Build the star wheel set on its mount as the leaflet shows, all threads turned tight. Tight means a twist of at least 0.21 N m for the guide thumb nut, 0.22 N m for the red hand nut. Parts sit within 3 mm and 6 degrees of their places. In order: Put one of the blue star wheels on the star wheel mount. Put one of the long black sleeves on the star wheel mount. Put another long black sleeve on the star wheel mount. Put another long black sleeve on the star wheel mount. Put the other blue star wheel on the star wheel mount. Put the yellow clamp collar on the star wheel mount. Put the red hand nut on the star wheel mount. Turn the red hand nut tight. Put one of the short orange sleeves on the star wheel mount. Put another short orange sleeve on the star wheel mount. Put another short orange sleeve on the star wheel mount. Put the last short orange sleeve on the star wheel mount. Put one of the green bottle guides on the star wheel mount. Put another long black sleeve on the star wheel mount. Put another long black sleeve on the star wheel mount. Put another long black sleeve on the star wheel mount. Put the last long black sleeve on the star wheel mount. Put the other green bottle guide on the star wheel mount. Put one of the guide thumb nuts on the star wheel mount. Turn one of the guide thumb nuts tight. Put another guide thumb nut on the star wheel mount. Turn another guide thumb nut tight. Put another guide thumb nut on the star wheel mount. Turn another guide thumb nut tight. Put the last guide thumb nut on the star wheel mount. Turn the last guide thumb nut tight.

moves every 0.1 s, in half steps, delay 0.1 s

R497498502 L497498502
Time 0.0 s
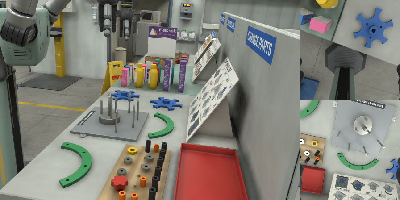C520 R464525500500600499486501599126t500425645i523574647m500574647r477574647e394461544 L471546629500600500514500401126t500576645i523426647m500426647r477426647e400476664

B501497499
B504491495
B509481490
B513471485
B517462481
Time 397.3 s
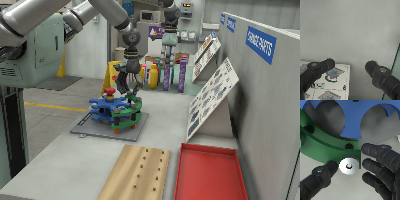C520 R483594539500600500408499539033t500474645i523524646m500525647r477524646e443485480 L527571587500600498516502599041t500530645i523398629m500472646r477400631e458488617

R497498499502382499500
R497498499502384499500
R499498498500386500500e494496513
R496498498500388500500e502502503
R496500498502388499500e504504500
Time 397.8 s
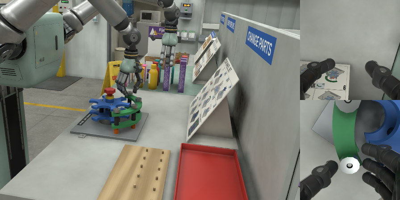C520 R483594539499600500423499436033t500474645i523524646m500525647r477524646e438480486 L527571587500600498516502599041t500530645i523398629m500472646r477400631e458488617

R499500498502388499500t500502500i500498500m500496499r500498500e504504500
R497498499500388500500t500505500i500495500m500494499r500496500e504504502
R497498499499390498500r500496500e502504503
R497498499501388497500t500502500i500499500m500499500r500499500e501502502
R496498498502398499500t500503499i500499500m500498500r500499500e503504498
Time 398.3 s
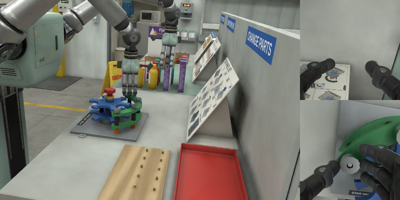C520 R483594539500600500517500401025t500478645i523520646m500521647r477520646e438480486 L527571587500600498516502599041t500530645i523398629m500472646r477400631e458488617

R498498497500436500500t500507497i500497499m500495499r500497499
R497500499500488500500t500510496i500496498m500494498r500495498e515514490
R497498499500546500500t500507498i500497499r500497499e539536468
R499498498500590500500i500498500m500494499r500498500
R500498496500612500500t500504499
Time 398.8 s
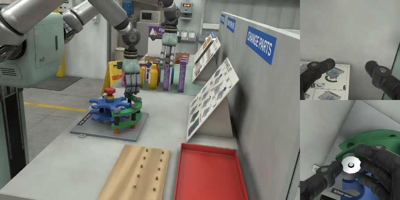C520 R483594539500600500531500405022t500481644i523517645m500521647r477517645e441483482 L527571587500600498516502599041t500530645i523398629m500472646r477400631e458488617

R498498497500616500500t500505498
R498500497500616500500t500507498m500494498r500499500
R498500497500616500500t500509498i500499500m500494498
R498500497500616500500
R498500497498618501500t500510497i500498500m500493498r500498500
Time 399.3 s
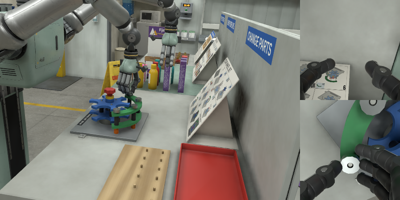C520 R483594539500600501430500429022t500480644i523516645m500520647r477516645e449492475 L527571587500600498516502599041t500530645i523398629m500472646r477400631e458488617

R497500495498618501500t500508497e516526495
R495500496500618500500t500507498m500493498r500499500
R495498496500616500500t500505498i500501500m500494498r500501500e513524494
R495500496500616500500t500504499m500495499r500502501
R495500496500618500500t500503499i500503500m500496499e506512501
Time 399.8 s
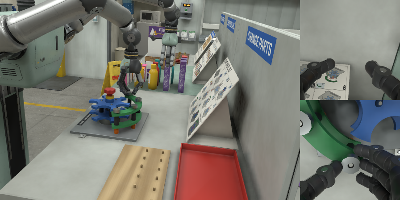C520 R483594539500600500405500531022t500481645i523514645m500520647r477515645e453499472 L527571587500600498516502599041t500530645i523398629m500472646r477400631e458488617

R493500497500616500500t500502499r500502500e502504503
R493500497500618500500e500500504
R494500499501616502500m500494498r500501500e500500504
R494498499501618502500t500506498i500499500m500493498r500499500e502504503
R497498499500616500500t500508498i500497500m500492498r500498500e500502504
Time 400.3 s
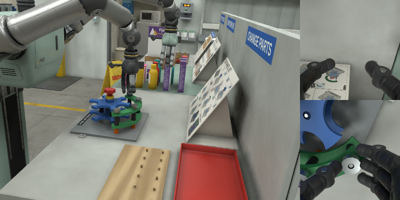C520 R483594538499600500484500599023t500480644i523517646m500521647r477517646e454501472 L527571587500600498516502599041t500530645i523398629m500472646r477400631e458488617

R497500499500618500500t500509497r500497499e502504503
R496498500500616500500m500491498e502504503
R497498499500616500500t500506498m500492498r500499500e499500503
R497500499500610500500t500504499m500494498
R497498499500570500500t500501500m500498500
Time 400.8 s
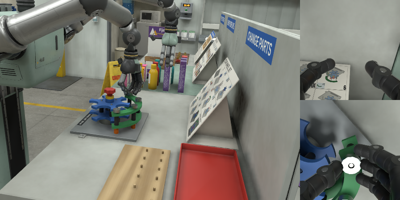C520 R483594539499600500581501559022t500481644i523514645m500521647r477514645e454501472 L527571587500600498516502599041t500530645i523398629m500472646r477400631e458488617

R499500498500528500500t500499500i500501500m500501500r500501500
hold
Ri500502500m500501500r500502500
R497498499t500499500i500502500m500501500r500502500
Rt500497500i500504500m500503500r500504500
Rt500495500i500505500m500504500r500504500
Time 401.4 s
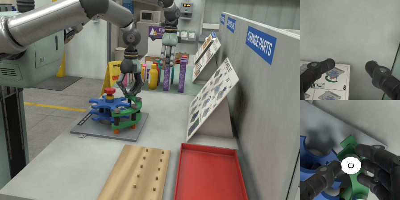C520 R483594539499600500592501540026t500479645i523516646m500523647r477516645e455503472 L527571587500600498516502599041t500530645i523398629m500472646r477400631e458488617

R497498499502496499500m500503500
R496498498502460499500t500498500i500505501m500500499r500504501e493486504
R496498498500414500500t500499500r500504501
R497498499500390500500i500503501
R497498499500384500500r500502500e485472514
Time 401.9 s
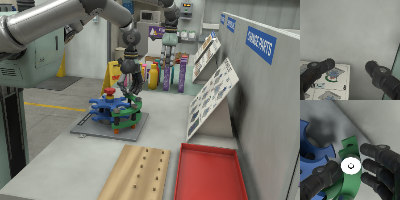C520 R483594539499600500567500574032t500475645i523522646m500525646r477522646e454500472 L527571587500600498516502599041t500530645i523398629m500472646r477400631e458488617

R498498497500382500500r500502500
R498498497500384500500i500501500e481470514
R499500498500382500500t500499500
R497498499502384499500
R497498499502384499500e478470518
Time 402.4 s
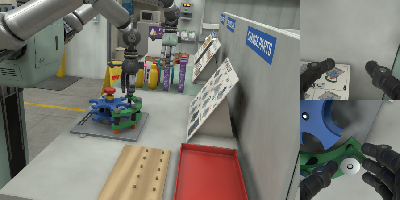C520 R483594539500600500465500594032t500474645i523524647m500524646r477524646e449492476 L527571587500600498516502599041t500530645i523398629m500472646r477400631e458488617

R496498498500382500500
R497498499500384500500
R499498498500382500500
R499498498500384500500e475476525
R496498498502382499500
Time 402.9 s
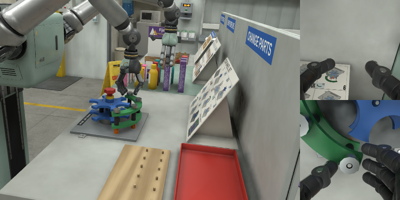C520 R483594539499600500401499511033t500474645i523524647m500524646r477524646e443485481 L527571587500600498516502599041t500530645i523398629m500472646r477400631e458488617

R496498498502386499500
R496498498500386500500e487492517
R497498499500388500500e498500508
R499498498502388499500e504504500
R499498498502388499500t500504500i500496500m500497500r500497500e505506497
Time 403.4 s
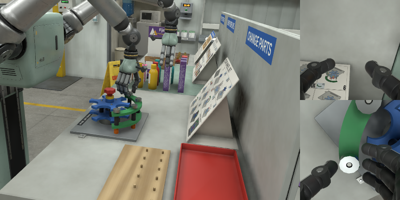C520 R483594539499600500443500418033t500474645i523524647m500524646r477524646e438480486 L527571587500600498516502599041t500530645i523398629m500472646r477400631e458488617

R497498499500390500500t500505500i500495500m500496500r500496500e502504503
R497498499500388500500i500495500m500496500r500496500e501502506
R496498498500388500500t500504500m500496500r500496500e503502501
R496500498502410499500t500503499m500499500r500499500
R499500498502458499500t500507498i500497499m500497499r500498499e506506499
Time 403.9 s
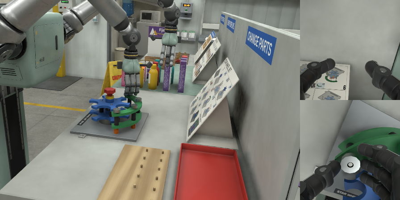C520 R483594539499600500541500409025t500479645i523519647m500521647r477520646e438480486 L527571587500600498516502599041t500530645i523398629m500472646r477400631e458488617

R499498498500512500500t500509496i500496498m500495498r500497498e525522480
R499498498500566500500r500497499e542538465
R498498497500600500500t500508497i500496499m500493498r500497499
R498498497499614498500
R498498497497618499500r500498500
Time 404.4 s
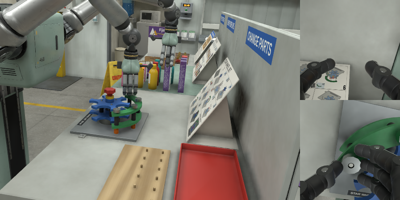C520 R483594539499600501500501400022t500481644i523514645m500521646r477516645e444486480 L527571587500600498516502599041t500530645i523398629m500472646r477400631e458488617

R498498497500620500500
R497498495500618500500
R497498495500616500500
R495498496500616500500
R495498496500618500500e513524494
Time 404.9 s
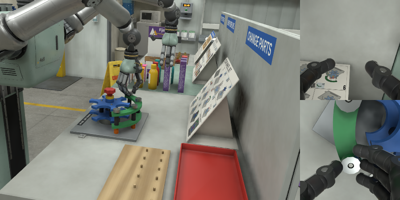C520 R483594539500600501411500455022t500481644i523513645m500520646r477515645e451494475 L527571587500600498516502599041t500530645i523398629m500472646r477400631e458488617

R495498496500618500500
R493498497500616500500e512524497
R493498497501616502500t500509497
R494498499501618502500e507512503
R494498499500618500500e501502506
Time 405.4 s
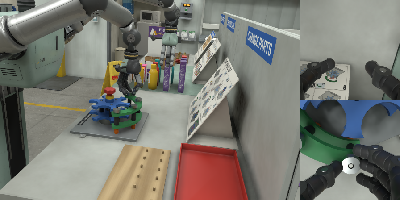C520 R483594539500600501420499560022t500481644i523513645m500520646r477515645e454501472 L527571587500600498516502599041t500530645i523398629m500472646r477400631e458488617

R493498500500616500500t500508498m500493498e501502506
R493498500500616500500t500507498m500492498e499498506
R494498501501616502500t500506498e500502504
R494498501500616500500e500502504
R496498500500616500500t500505499i500501501m500493499r500501501e502504503
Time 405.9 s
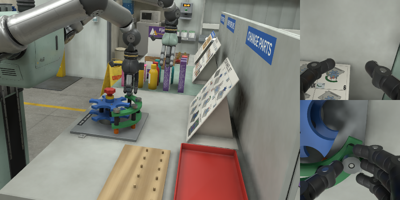C520 R483594538500600500518500598022t500482644i523513645m500521647r477515645e454501472 L527571587500600498516502599041t500530645i523398629m500472646r477400631e458488617

R497498502500616500500t500504499e504508502
R497498502502618499500i500501501e501504502
R497500499502596499500t500503499m500497499
R497500499500554500500t500501500i500499500m500501500
R497500499500518500500t500500499i500500499
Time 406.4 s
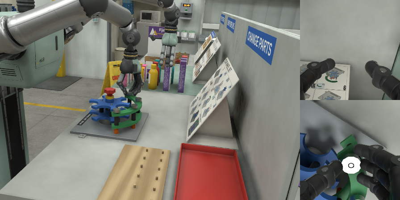C520 R483594539500600500591500541023t500481645i523514646m500521647r477516646e455502472 L527571587500600498516502599041t500530645i523398629m500472646r477400631e458488617

Rt500499500m500501500r500501500
Ri500502500m500501500
R499498498t500499500m500502500r500502500
Rt500496500i500505501m500504500r500505500
Rt500495500i500504500
R497498499500486500500t500499500i500501500m500499500r500501500e496492505
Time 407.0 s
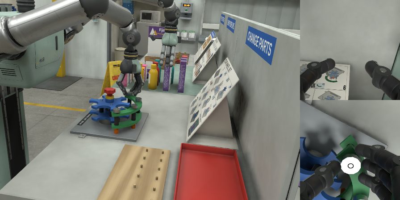C520 R483594539500600500593500538029t500478645i523517646m500525647r477519646e455503472 L527571587500600498516502599041t500530645i523398629m500472646r477400631e458488617

R497498499500442500500t500496500i500506500m500501499r500504500
R499498498500404500500i500507501r500505501
R498498497500390500500m500501500e486472511
R500498496500386500500
R499498498500388500500i500502500e483472515
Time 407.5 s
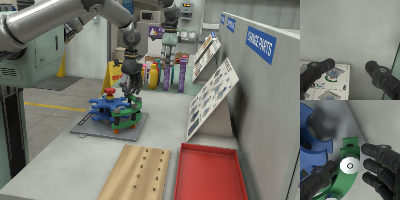C520 R483594539500600500546500589035t500473645i523524646m500526647r477524647e453498474 L527571587500600498516502599041t500530645i523398629m500472646r477400631e458488617

R498498501500386500500r500501500
R498498501500386500500i500501500e479472520
R498498501501386502500
R498498501503386501500
R497498502502386499500e477474524
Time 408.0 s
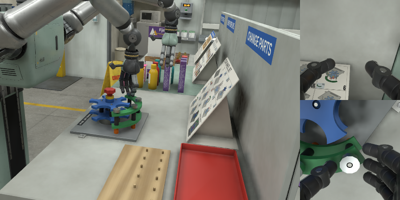C520 R484594539499600500444500583035t500473645i523525646m500526647r477525647e447490478 L527571587500600498516502599041t500530645i523398629m500472646r477400631e458488617

R497498502500386500500
R495498503500388500500
R494498501502388499500e495494508
R492498498502388499500e502500499
R493498497502388499500e502502499
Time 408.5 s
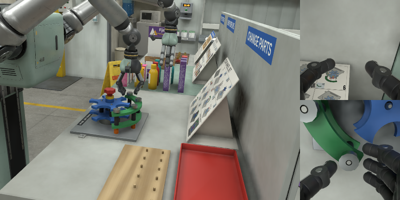C520 R483594540499600500400499490035t500473645i523525646m500526647r477525647e442484483 L527571587500600498516502599041t500530645i523398629m500472646r477400631e458488617

R493498497500388500500e496498505
R492498498500388500500e496496505
R491498496500388500500e500498500
R493500493502386499500e496496500
R495500492502386499500t500502500i500498500m500497500r500497500e497496499
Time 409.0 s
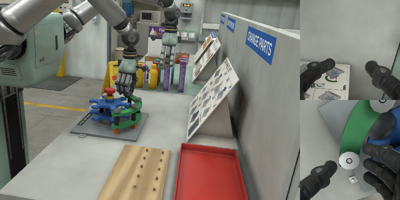C520 R481594540499600500459500409035t500473645i523525646m500526647r477525647e441483483 L527571587500600498516502599041t500530645i523398629m500472646r477400631e458488617

R496498490500386500500t500505500i500495500m500493500r500494500e493494504
R497498492500402500500t500509500i500491500m500490500r500491500e500500500
R497500495500442500500t500511500i500489500m500494500r500495500e507508493
Rt500505500i500496500m500494499r500494499
R499498498502502499500t500499500i500496500m500499499r500495500e512512493
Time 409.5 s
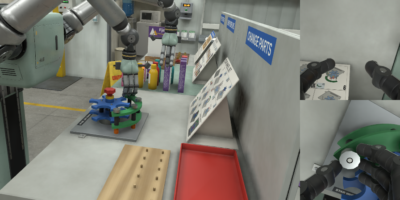C520 R481595538499600500536500407020t500481645i523516647m500518647r477518647e440482482 L527571587500600498516502599041t500530645i523398629m500472646r477400631e458488617

R497498499499518498500t500505498i500498499m500495498r500497499e515516490
R497500502500552500500t500514494i500494498m500491497r500495498
R498498504500582500500t500521491i500491496m500488496r500492496
R499498506500598500500t500514494i500494497m500491497r500496498
R500498504500602500500t500514494i500493498m500490497r500497499
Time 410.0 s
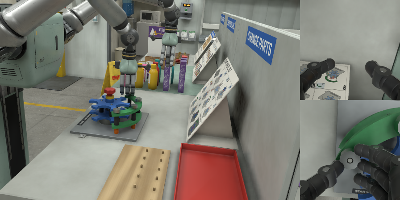C520 R481595539499600500492500400016t500483644i523514646m500517646r477510644e444486479 L527571587500600498516502599041t500530645i523398629m500472646r477400631e458488617

R501498502500604500500
R501498502500606500500t500516493i500492497m500488496
R503498501500606500500t500518492i500491497m500487496r500498500e518526498
R503498501500602500500t500520491i500490496m500487495r500497499
R503498498500604500500m500486495
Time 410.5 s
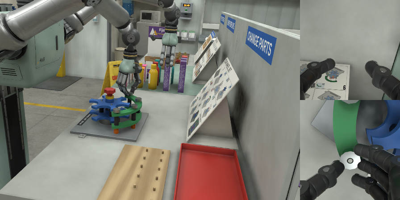C520 R482595541499600501413500450016t500483644i523514646m500517647r477507643e450494476 L527571587500600498516502599041t500530645i523398629m500472646r477400631e458488617

R502498496500600500500e512522500
R500498496498582501500t500519491
R500498496498568501500
R500498496500562500500
R497498495499560498500
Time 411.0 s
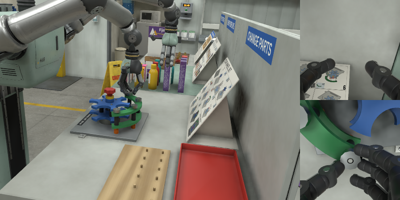C520 R484595541499600500404499527016t500484644i523514646m500517647r477506643e453499475 L527571587500600498516502599041t500530645i523398629m500472646r477400631e458488617

R497498495499558498500
R497498495500560500500e499498503
R497498495500560500500
R497498495500560500500e501502502
R497498495500560500500e500502500
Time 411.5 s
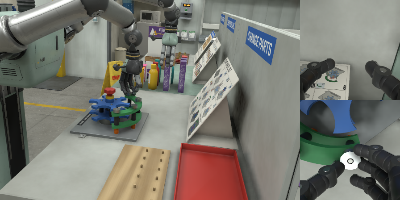C520 R485595540500600500433500575016t500484644i523514646m500518647r477506643e454501474 L527571587500600498516502599041t500530645i523398629m500472646r477400631e458488617

R497498495500552500500
R496498498500530500500
hold
hold
R493498497500518500500e494488506
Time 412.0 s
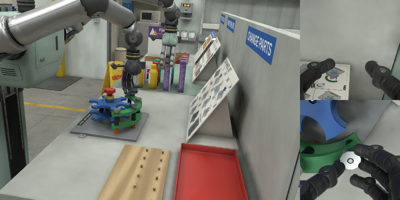C520 R485595540499600500458500591016t500484644i523514646m500518647r477506643e455502474 L527571587500600498516502599041t500530645i523398629m500472646r477400631e458488617

R495498496500536500500
R493498497500542500500e501500502
R492498495500540500500
R491498496500524500500
hold
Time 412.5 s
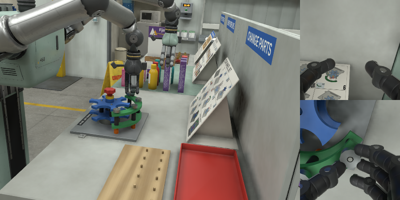C520 R486595539500600500487500599013t500486643i523515646m500516646r477506643e454501473 L527571587500600498516502599041t500530645i523398629m500472646r477400631e458488617

Rt500516493i500489496
hold
Rt500512495i500491497m500490497
Rt500504498i500497499m500497499
R490498499500502500500t500499500i500501500m500501500
Rr500501500
Ri500501500r500502500
Rt500500499i500501500m500501500
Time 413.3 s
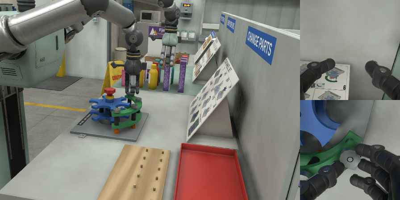C520 R486595539500600500489500599017t500483644i523516646m500518647r477506643e455501473 L527571587500600498516502599041t500530645i523398629m500472646r477400631e458488617

Rt500498500i500503500m500503500r500504501
Rt500493500i500507500m500507500r500511502
Rt500489500i500510500m500510499r500516503
Rt500488500i500507500m500507499r500514502
Rt500494501m500502500r500510502
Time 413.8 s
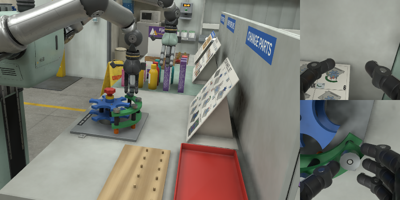C520 R485595539500600500489500599033t500475644i523524646m500526646r477519645e455502473 L527571587500600498516502599041t500530645i523398629m500472646r477400631e458488617

R499498498500496500500t500503500i500497500m500497500r500499501
R497498499500482500500t500509500i500493500m500492500r500493501
R497498499500476500500t500511500i500490500m500490500r500489500
R497498499500486500500t500511500i500490500m500489500r500496500
Rt500504500i500496500m500496500r500495500
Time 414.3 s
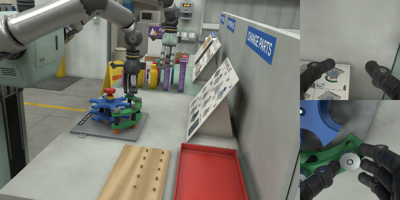C520 R485595539499600500478500598023t500479645i523519646m500520647r477516646e454501474 L527571587500600498516502599041t500530645i523398629m500472646r477400631e458488617

R498500497500502500500t500501500m500499500r500499500
R498500497500506500500t500509497i500497499m500494498r500496499
R498500497500506500500t500517493i500493497m500489496r500492497
R497500499500506500500t500521490i500490496m500486495r500490496
R497498499502512499500
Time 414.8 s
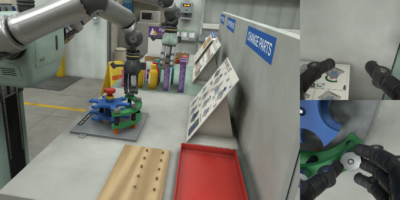C520 R485595539499600500481500598019t500483644i523514646m500520647r477510645e454501473 L527571587500600498516502599041t500530645i523398629m500472646r477400631e458488617

R496498498502520499500t500520491i500490497m500484495r500495498
R496498498500526500500e501504502
R496498498500526500500t500519492r500499500e497496507
R496498500500516500500t500518492
hold
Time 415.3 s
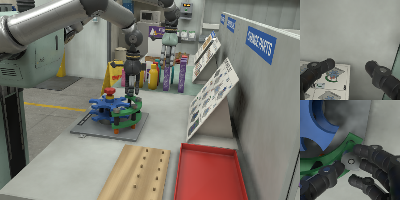C520 R485595538499600500500500600018t500484644i523513646m500519647r477504642e454501473 L527571587500600498516502599041t500530645i523398629m500472646r477400631e458488617

hold
R497498499499514498500
R497498499499528498500
R497498499500532500500e499498503
R499498498500532500500i500494497m500484494e495488503
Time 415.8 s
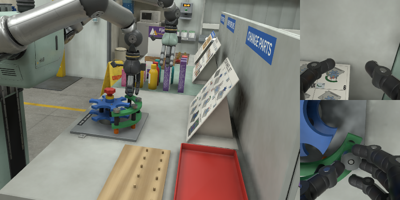C520 R485595538500600500513500599017t500484644i523511645m500519647r477504643e455502473 L527571587500600498516502599041t500530645i523398629m500472646r477400631e458488617

R499498498500520500500
hold
Rt500517492i500496498
hold
Rt500513495i500497499m500488496
Rt500504499i500499500m500496499
Rt500499500i500501500m500500501
R500498500501504497500m500501500r500501500
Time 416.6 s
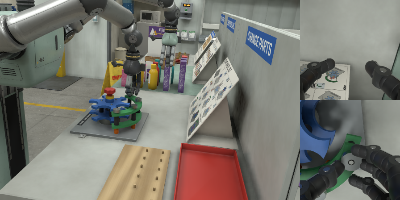C520 R485595538499600500524500597019t500483644i523511645m500520647r477504643e454500473 L527571587500600498516502599041t500530645i523398629m500472646r477400631e458488617

Rr500502500
R502498499500502500500t500500499i500502500m500501499
Rt500498499i500505500m500503499r500504500
Rt500493500i500513501m500506500r500511502
Rt500489500i500518501m500507500r500517503
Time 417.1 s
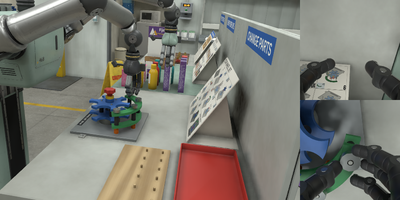C520 R485595538499600500525500597025t500480644i523513644m500522647r477507643e454500473 L527571587500600498516502599041t500530645i523398629m500472646r477400631e458488617

Rt500490501i500518502m500504500r500516503
Rt500495501i500507501m500501500r500511502
R496496498i500501501r500507502
R496480498t500497500i500501500m500503500r500507501
R498458497t500493500i500505500m500507500r500509500
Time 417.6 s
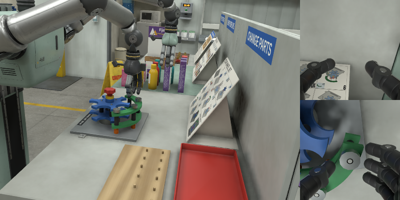C520 R485594538499600500526500597039t500471645i523529647m500527647r477525647e454500473 L527571587500600498516502599041t500530645i523398629m500472646r477400631e458488617

R505442485t500490500i500509500m500510500r500511500e481466493
R513438468t500489500i500511500m500511500r500512500e471452487
R522446456t500488500i500511500m500512500r500512500e473456484
R526454451t500488500i500511500m500512500r500512500e480470479
R524464455t500491500i500508500e488484481
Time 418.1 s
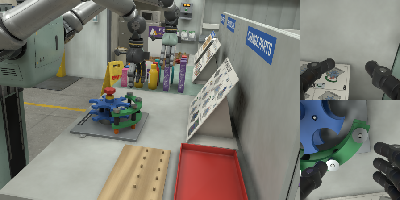C520 R489580531500600500526500597066t500458645i523542647m500542647r477542647e448490470 L527571587500600498516502599041t500530645i523398629m500472646r477400631e458488617

R523470457e490488485
R518476465
R513482471
R506488480
hold
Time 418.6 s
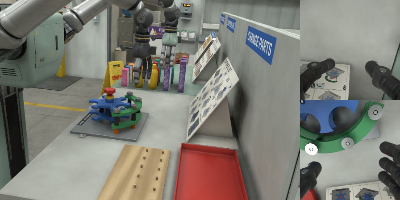C520 R495573522499600500526500597079t500451645i523548647m500548647r477548647e446487465 L527571587500600498516502599041t500530645i523398629m500472646r477400631e458488617

hold
R497500499
hold
hold
hold
